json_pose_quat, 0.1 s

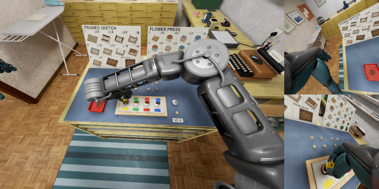R 520 -48 944, 0 1 -100, 28 -96 -1, 18, tips 16 30 124, 24 63 125, 6 64 126, -11 43 56. L 560 272 1213, 0 0 -100, -100 0 0, 96, tips 15 12 123, 21 -106 124, 4 -106 125, -13 -107 122. Base. Head -24 58. Camera 223 -28 1430, 49 -22 -85, -41 -91 0
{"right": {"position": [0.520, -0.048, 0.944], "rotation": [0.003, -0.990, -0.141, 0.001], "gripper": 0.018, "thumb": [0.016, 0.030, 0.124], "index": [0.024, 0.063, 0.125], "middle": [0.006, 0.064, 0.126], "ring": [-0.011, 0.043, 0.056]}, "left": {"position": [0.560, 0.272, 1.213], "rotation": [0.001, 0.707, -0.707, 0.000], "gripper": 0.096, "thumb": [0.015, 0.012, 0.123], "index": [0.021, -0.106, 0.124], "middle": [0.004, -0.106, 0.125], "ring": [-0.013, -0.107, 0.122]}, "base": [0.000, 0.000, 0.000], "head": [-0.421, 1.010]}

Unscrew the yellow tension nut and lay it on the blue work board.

{"right": {"position": [0.521, -0.047, 0.944], "rotation": [0.003, -0.927, -0.376, 0.002], "gripper": 0.004, "thumb": [0.016, 0.052, 0.116], "index": [0.022, 0.054, 0.122], "middle": [0.006, 0.051, 0.121]}}
